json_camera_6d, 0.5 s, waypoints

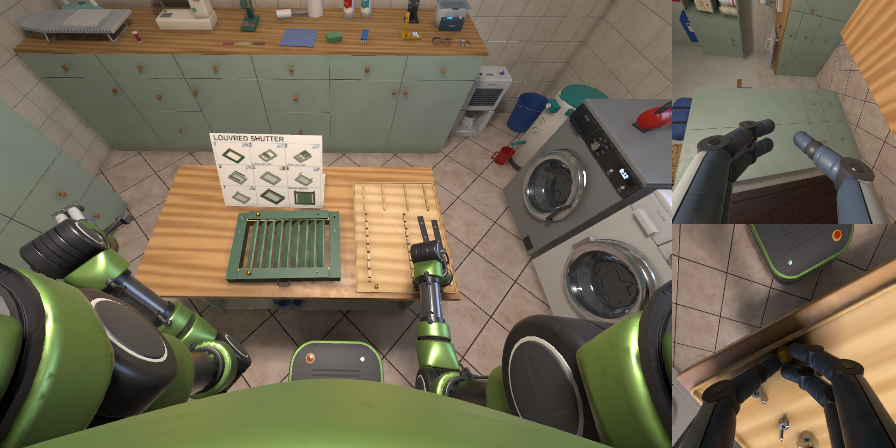R 315 222 920, -4 49 87, -92 -36 16, 3, tips 0 -11 145, 12 14 147, -12 3 144. L -583 -12 592, -71 -44 55, 16 66 74, 20, tips 0 19 146, 12 -18 147, -12 -18 147. Base. Camera 931, 0 -49 -87
{"right": {"position": [0.315, 0.222, 0.920], "rotation": [-0.391, 0.792, -0.469, -0.919, -0.361, 0.158], "gripper": 0.003, "thumb": [0.000, -0.011, 0.145], "index": [0.012, 0.014, 0.147], "middle": [-0.012, 0.003, 0.144]}, "left": {"position": [-0.583, -0.012, 0.592], "rotation": [0.686, -0.611, 0.394, 0.162, 0.657, 0.736], "gripper": 0.020, "thumb": [0.000, 0.019, 0.146], "index": [0.012, -0.018, 0.147], "middle": [-0.012, -0.018, 0.147]}, "base": [0.000, 0.000, 0.000]}

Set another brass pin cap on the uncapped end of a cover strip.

{"right": {"position": [0.310, 0.193, 0.869], "rotation": [-0.382, 0.794, -0.472, -0.923, -0.354, 0.152], "gripper": 0.000, "thumb": [0.000, -0.003, 0.142], "index": [0.012, 0.003, 0.143], "middle": [-0.012, 0.002, 0.144]}, "left": {"position": [-0.583, -0.013, 0.592], "rotation": [0.686, -0.611, 0.395, 0.161, 0.657, 0.736], "gripper": 0.020, "thumb": [0.000, 0.019, 0.146], "index": [0.012, -0.018, 0.147], "middle": [-0.012, -0.018, 0.147]}, "base": [0.000, 0.000, 0.000]}
